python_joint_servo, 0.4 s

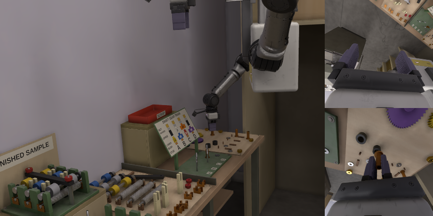R joints 10 75 -56 109 56 -55 23, 294 -451 100, 0 0 -100, 26 -96 0, 14. L joints 12 125 12 104 130 -103 19, 327 461 729, 0 0 -100, 0 -100 0, 94. Torso joints 499. Base. Camera 173 1678 756, 18 -95 -23, -98 -17 -7
right.servo_j([0.173, 1.317, -0.975, 1.901, 0.972, -0.961, 0.409])
right.gripper.move(0.014)
left.servo_j([0.215, 2.179, 0.203, 1.815, 2.276, -1.798, 0.324])
left.gripper.move(0.094)
torso.move(0.499)
base.move(0.000, 0.000, 0.000)

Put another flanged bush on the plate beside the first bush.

right.servo_j([0.222, 1.158, -0.974, 2.072, 0.822, -1.214, 0.628])
right.gripper.move(0.000)
